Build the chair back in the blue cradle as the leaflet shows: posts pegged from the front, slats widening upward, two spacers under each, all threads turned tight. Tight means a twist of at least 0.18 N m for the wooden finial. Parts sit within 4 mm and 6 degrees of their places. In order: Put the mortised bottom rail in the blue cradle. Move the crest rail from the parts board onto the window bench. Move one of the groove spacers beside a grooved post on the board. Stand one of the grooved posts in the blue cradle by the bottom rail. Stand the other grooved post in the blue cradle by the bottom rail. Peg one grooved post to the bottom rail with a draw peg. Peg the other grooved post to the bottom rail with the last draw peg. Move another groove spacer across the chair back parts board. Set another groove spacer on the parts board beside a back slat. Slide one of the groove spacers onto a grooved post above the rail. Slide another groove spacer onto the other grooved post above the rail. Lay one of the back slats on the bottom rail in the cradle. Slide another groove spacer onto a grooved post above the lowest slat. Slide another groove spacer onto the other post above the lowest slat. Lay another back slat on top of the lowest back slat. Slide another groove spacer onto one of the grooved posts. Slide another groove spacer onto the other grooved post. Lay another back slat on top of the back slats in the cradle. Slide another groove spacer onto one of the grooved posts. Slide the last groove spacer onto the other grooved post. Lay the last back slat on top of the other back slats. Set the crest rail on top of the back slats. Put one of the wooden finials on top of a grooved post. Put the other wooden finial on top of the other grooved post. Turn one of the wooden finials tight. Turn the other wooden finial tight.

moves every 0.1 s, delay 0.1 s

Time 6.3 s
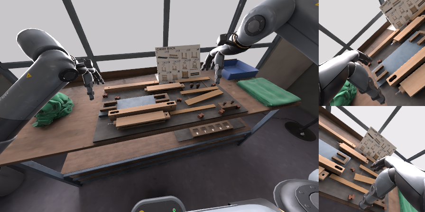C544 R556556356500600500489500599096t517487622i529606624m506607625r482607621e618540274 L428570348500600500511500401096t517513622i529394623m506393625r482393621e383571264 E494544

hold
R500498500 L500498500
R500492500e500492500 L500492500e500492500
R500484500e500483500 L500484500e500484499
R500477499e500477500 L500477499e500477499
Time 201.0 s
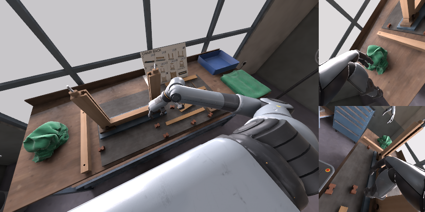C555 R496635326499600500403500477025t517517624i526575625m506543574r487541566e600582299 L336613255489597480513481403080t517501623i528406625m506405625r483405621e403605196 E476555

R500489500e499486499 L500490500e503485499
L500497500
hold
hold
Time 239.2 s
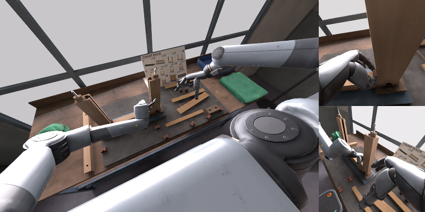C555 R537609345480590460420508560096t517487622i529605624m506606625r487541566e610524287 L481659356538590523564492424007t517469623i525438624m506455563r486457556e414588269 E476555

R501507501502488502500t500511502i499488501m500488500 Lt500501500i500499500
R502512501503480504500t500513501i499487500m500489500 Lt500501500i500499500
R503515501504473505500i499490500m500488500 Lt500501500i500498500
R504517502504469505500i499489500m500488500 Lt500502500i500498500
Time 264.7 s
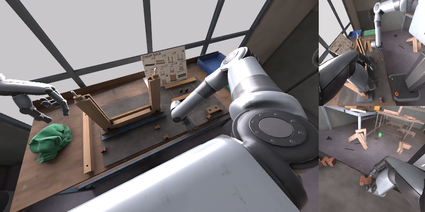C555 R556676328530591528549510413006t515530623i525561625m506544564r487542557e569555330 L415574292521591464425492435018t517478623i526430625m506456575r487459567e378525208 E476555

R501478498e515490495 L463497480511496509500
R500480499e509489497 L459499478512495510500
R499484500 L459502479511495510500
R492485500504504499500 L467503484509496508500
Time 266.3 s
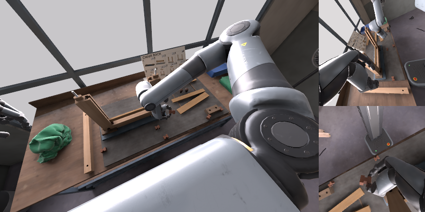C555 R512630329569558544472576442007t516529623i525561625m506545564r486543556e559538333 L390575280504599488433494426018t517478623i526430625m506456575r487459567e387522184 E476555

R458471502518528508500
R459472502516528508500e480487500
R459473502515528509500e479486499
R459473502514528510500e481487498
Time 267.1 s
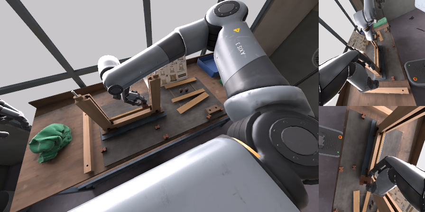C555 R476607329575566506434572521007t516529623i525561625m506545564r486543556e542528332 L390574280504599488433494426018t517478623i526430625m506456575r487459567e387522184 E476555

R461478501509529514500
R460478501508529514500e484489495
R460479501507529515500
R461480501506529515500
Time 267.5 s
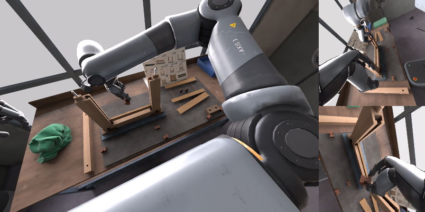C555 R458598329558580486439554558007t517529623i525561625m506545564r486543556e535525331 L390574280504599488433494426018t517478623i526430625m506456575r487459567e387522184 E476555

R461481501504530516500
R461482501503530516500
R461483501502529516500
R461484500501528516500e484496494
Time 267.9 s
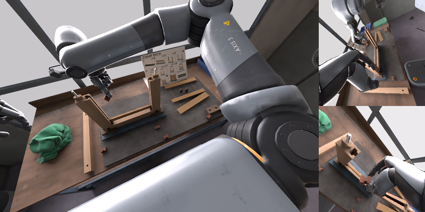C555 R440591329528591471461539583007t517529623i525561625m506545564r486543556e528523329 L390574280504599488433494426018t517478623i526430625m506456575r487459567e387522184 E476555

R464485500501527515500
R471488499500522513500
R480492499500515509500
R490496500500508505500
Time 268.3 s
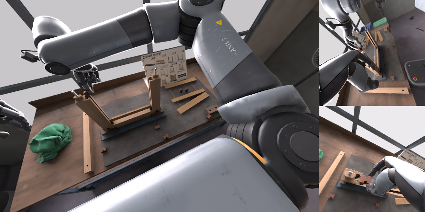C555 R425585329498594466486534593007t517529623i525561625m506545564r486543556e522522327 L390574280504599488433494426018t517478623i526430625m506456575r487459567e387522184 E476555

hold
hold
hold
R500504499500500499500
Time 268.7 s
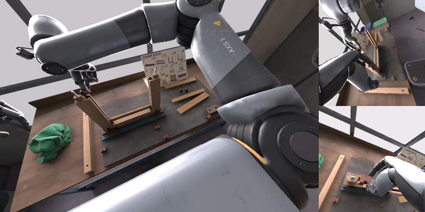C555 R423584329494594466489533594007t517529623i525561625m506545564r486543556e520522326 L390574280504599488433494426018t517478623i526430625m506456575r487459567e387522184 E476555

R499509499500501498500t506520494
R499510499
R499507500500500499500
R497504499
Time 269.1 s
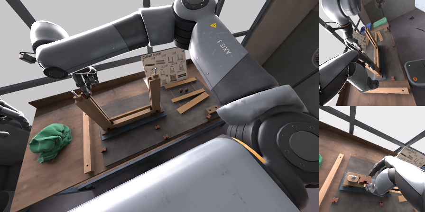C555 R423588328496594466490533594007t518529623i525561625m506545564r486543556e519523326 L390574280504599488433494426018t517478623i526430625m506456575r487459567e387522184 E476555

R496502499
R497501501501500503500
R498501503503500507500
R501502502504500509500
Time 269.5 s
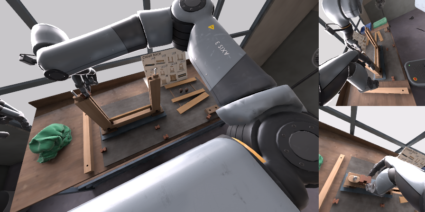C555 R421588329493594467489532594007t518529623i525561625m506545564r486543556e518524326 L390574280504599488433494426018t517478623i526430625m506456575r487459567e387522184 E476555

R503503499504500509500
R504503499505500509500
R503503499505500509500e515498504
R504504498507500511500
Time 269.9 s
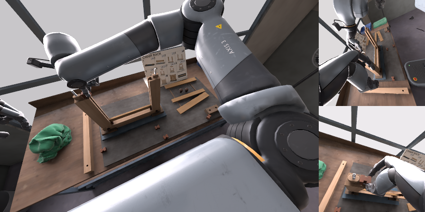C555 R421589329481594474485524596007t518529623i525561625m506545564r486543556e524525328 L390574280504599488433494426018t517478623i526430625m506456575r487459567e387522184 E476555

R504505497508500512500
R504505496506500509500
R503505497503500504500
R502506499501500501500
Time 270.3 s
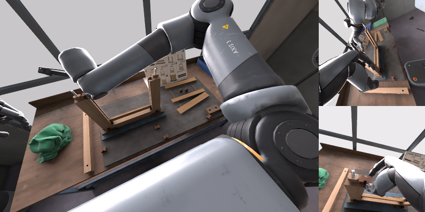C555 R423591327467593482483513598007t518529623i525561625m506545564r486543556e530525330 L390574280504599488433494426018t517478623i526430625m506456575r487459567e387522184 E476555

R500507500500500501500
R500508500499500502500
R501508501499500503500
R502505501499500502500
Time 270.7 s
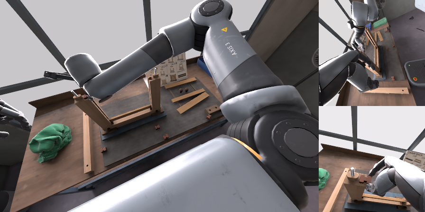C555 R423594327465592482482513598007t517529623i525561625m506545564r486543556e532527331 L390574280504599488433494426018t517478623i526430625m506456575r487459567e387522184 E476555

hold
hold
hold
R499507500
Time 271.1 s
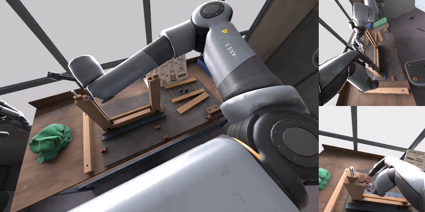C555 R423595327464591481482513597007t517529623i525561625m506545564r486543556e533529331 L390574280504599488433494426018t517478623i526430625m506456575r487459567e387522184 E476555

R500515501
R500524500501500500500e495509501
R500529500
R500534500501500500500
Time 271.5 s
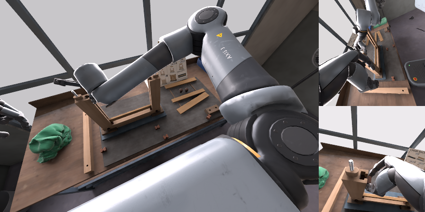C555 R423602327464591482482512598007t517529623i525561625m506545564r486543556e531531332 L390574280504599488433494426018t517478623i526430625m506456575r487459567e387522184 E476555

R500536500501500501500
R500537500e492521500
R500536500501500500500
R500535501502500500500
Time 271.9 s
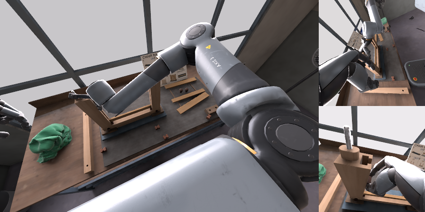C555 R423617327463591482482511598007t517529623i525561625m506545564r486543556e529540332 L390574280504599488433494426018t517478623i526430625m506456575r487459567e387522184 E476555

R500536500
R500537500t504520494e494523498
R500536500501500500500e493521497
R500533500502501500500e493520496
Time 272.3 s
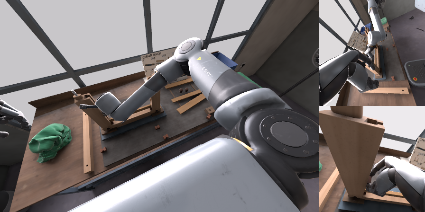C555 R423632327463592484482510598007t517529623i525561625m506545564r486543556e526549332 L390574280504599488433494426018t517478623i526430625m506456575r487459567e387522184 E476555

R500529500e495518496
R500523500
R500517500
R500510501
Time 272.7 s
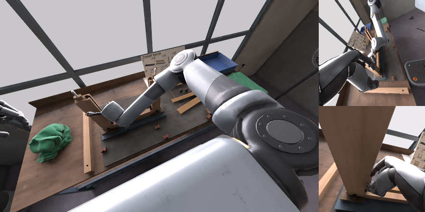C555 R423644327463592485482509598007t516529623i525561625m506545564r486543556e524557330 L390574280504599488433494426018t517478623i526430625m506456575r487459567e387522184 E476555

R500506501
hold
hold
R500501501
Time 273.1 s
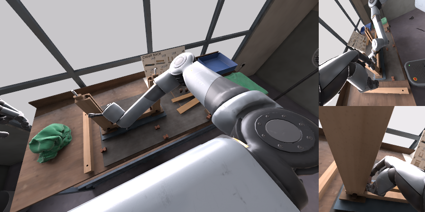C555 R423646327463592485482509598007t517529623i525561625m506545564r486543556e523560330 L390574280504599488433494426018t517478623i526430625m506456575r487459567e387522184 E476555

hold
Rt504516496i499486495 L500501501499500501500t500502500i500498500
Rt501505499i499495499 L502510502496499503500
Rt500499500i500501500 L505520503493497506500
Rt500499500i500501500 L507533505490495509500
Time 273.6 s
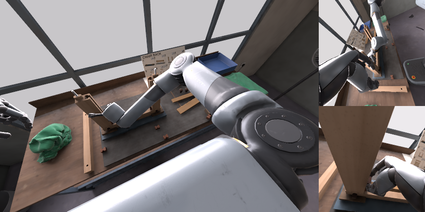C555 R423646327463592485483509598008t516528624i525561625m506545564r486543556e523560330 L391577281501599484434489425020t517479623i526428625m506456575r487459567e386522185 E476555

Rt500498500i500502500 L509543506488494511500
Rt500498500i500502500 L510550505490493510500
R500499500t501495500i501506500m500500502r500499502 L510552505494492508500
R503496501t501495500i501507500m500499505r500499505 L510552504498490505500
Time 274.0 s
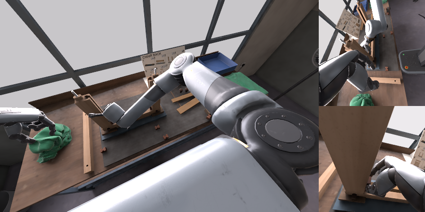C555 R423647327463592485483509598012t516525624i525563625m506545564r486543556e523560329 L394596282490595469445469423021t517479623i526428625m506456575r487459567e382524192 E476555

R507492502m500498507r500499505 L510552503502488502500
R511487504t500499500m500499507r500499505 L509552502505485499500
R514485505500499500500t500501500m500500506r500499505e514485506 L508552502508482496500
R513487505r500499504 L507550502509479494500
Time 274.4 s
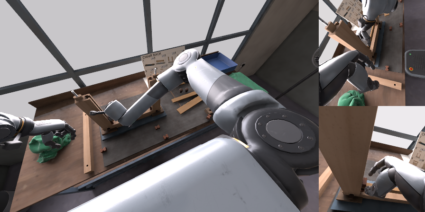C555 R426642329463592486482508598019t517521624i526570625m506543572r487541562e527557331 L398618284495595469461470413021t517479623i526428625m506456575r487459567e379529197 E476555

R510490504500500500500r500499503 L505547501509477493500
Rm500500501 L504541501509478493500
R501498500 L503535500508479494500
Rr500500501 L503530500506480494500
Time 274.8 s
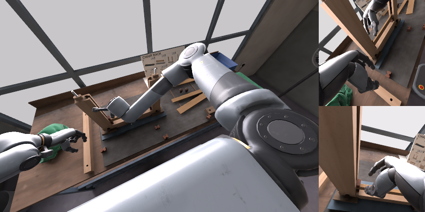C555 R430639330463592485482508598018t517522624i526570625m506544574r487540566e531553333 L400637285512598482489484402021t517479623i526428625m506456575r487459567e377535197 E476555

L503527499505481495500
L504525500505482496500
L503524499504482496500
L503525499504480496500e500529494
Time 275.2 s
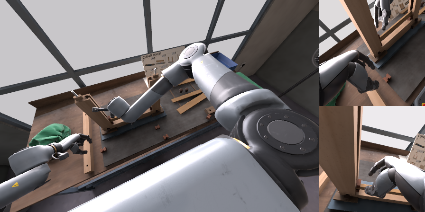C555 R430639330463592485482508598018t517522624i526570625m506544575r487540567e531553333 L402649286523597494515490402021t517479623i526428625m506456575r487459567e376543196 E476555

L503527500503477497500e502533494
L504529501503475498500e505540492
L504529500502475498500
L503524500501479499500
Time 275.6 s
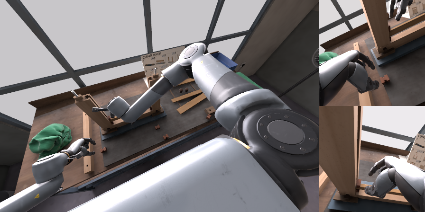C555 R430639330463592485482508598018t517522624i526570625m506544575r487540567e531553333 L404661286527596506547493412021t517479623i526428625m506456575r487459567e377558194 E476555

L502517500501484500500
L502509500501491500500
L501503500
hold
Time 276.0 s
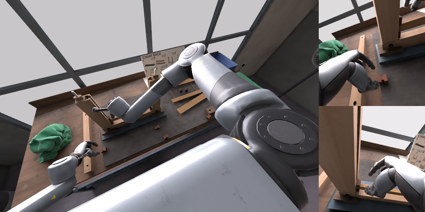C555 R430639330463592485482508598018t517522624i526570625m506544575r487540567e531553333 L405667286526596513563493423021t517479623i526428625m506456575r487459567e380569192 E476555

hold
L501504500
L502509500
L503514500
L502516500
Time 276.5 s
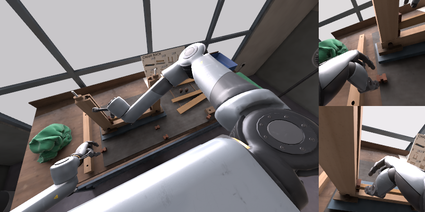C555 R430639330463592485482508598018t517522624i526570625m506544575r487540567e531553333 L405670286526596513563493423021t517479623i526428625m506456575r487459567e381571192 E476555

L502516500
L502514500
L501511500
L501507500
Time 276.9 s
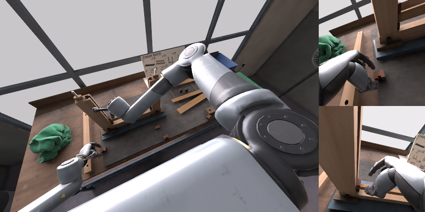C555 R430639330463592485482508598018t517522624i526570625m506544575r487540567e531553333 L406676286526596513563493423021t517479623i526428625m506456575r487459567e383577192 E476555

L501504500
hold
L500500500
hold
Lt500497500i500502500
Lt500495500i499504500
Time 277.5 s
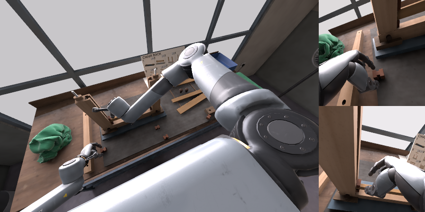C555 R430639330463592485482508598018t517522624i526570625m506544575r487540567e531553333 L406678286526596513563493423021t517479623i526428625m506456575r487459567e383579192 E476555

hold
Lt500496500i499505500
Lt500497500i499505500
Lt500497500
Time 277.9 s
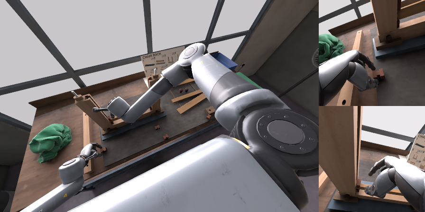C555 R430639330463592485482508598018t517522624i526570625m506544575r487540567e531553333 L406678286526596513563493423013t517474623i525433625m506456575r487459567e383579192 E476555

Lt500497500i499505500
Lt500497500i499505500
Lt500499500i500501500
Lt501494499i500506498m500500499r500500499
Lt502487496i499513495m500500497r500500497
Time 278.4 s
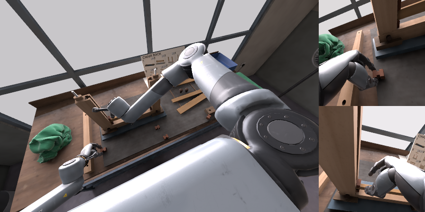C555 R430639330463592485482508598018t517522624i526570625m506544575r487540567e531553333 L406678286526596513563493423009t516472624i525437625m506456575r487459567e383579192 E476555

Lt502481494i498519492
Lm500500497r500500497
Lt503482495m500500497r500500497
Lm500500497
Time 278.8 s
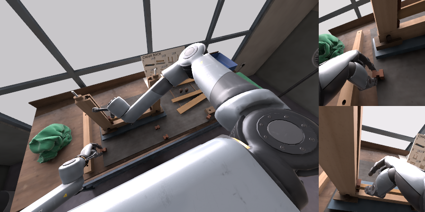C555 R430639330463592485482508598018t517522624i526570625m506544575r487540567e531553333 L406678286526596513563493423006t515470623i525439624m506456572r487459564e383579192 E476555

Lm500500497r500500497
Lm500500497r500500497
hold
Lt505482494m500500497r500499497
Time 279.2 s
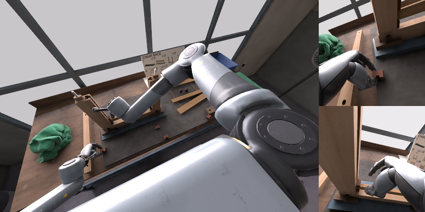C555 R430639330463592485482508598018t517522624i526570625m506544575r487540567e531553333 L406678286526596513563493423006t515470623i525439624m506456568r487459560e383579192 E476555

hold
Lm500500497
Lm500499498r500499499
hold
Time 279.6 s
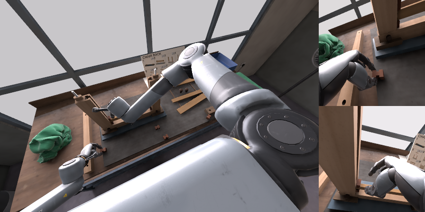C555 R430639330463592485482508598018t517522624i526570625m506544575r487540567e531553333 L406678286526596513563493423006t515470623i525439624m506456565r487458557e383579192 E476555

hold
hold
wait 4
Lt506482495i498518493
hold
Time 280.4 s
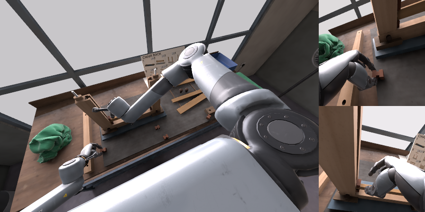C555 R430639330463592485482508598018t517522624i526570625m506544575r487540567e531553333 L406678286526596513563493423006t515470623i525439624m506455564r486458557e383579192 E476555

hold
R502490503 L500494500
R504478506500499501500 L500488500
R507465509500498502500e518474504 L500481500
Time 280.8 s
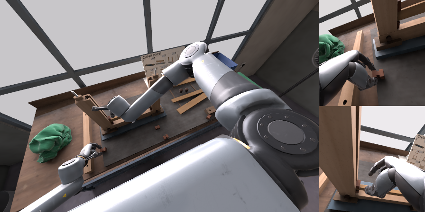C555 R430636331463592485482508598018t517522624i526570625m506544575r487540567e532553333 L406676286526596513563493423007t516470623i525439624m506455564r486458557e383578192 E476555

R511455510499497502500e523467503 L500478500e492480501
R515449510499496502500e529465502 L500479500e493481502
R517448510500496502500e533465499 L502483500
R520449509499496502500e534466495 L509486499499500500500
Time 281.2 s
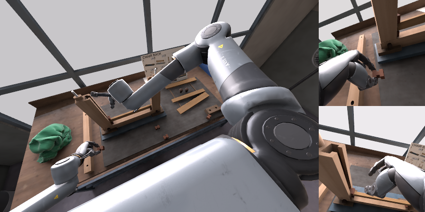C555 R435617335461590483477508597018t517522624i526570625m506544575r487540567e541540334 L406667286526596513563493423007t516470623i525439624m506455564r486458557e380571192 E476555

R523449509499496502500e538468492 L517484500498500501500
R526451509499496502500e541471489 L528477500497500501500
R529452508499496502500e542473485 L538470501496500501500
R532455508499495502500e544476481 L542467504495501501500
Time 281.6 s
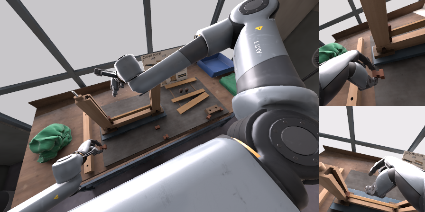C555 R445596339459589480471508595018t517522624i526570625m506544575r487540567e558527331 L415659286525596510563491423007t516470623i525439624m506455564r486458557e380568193 E476555

R534456507500495502500e544479477 L542465507495501501500
R533461506500496502500e541485476 L539467509495501501500
R532466505499497502500e538489475 L536470511496501501500e506529520
R533471505499497502500e536492474 L534471514496501501500e525560507
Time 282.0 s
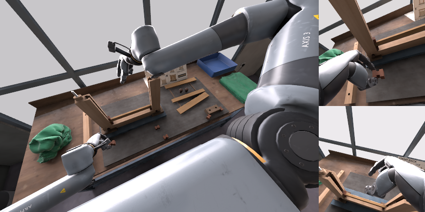C555 R459578342457588478465507593018t517522624i526570625m506544575r487540567e576518322 L432645289524597503563487423007t516470623i525439624m506455564r486458557e379572200 E476555

R535473505499496502500 L531471515496500501500e540574506
R537475504499496502500 L528470515496499501500e540563521
R544478504499496502500 L531468520496500502500e526537548
R550482505499495502500 L533466527496500502500e520521566
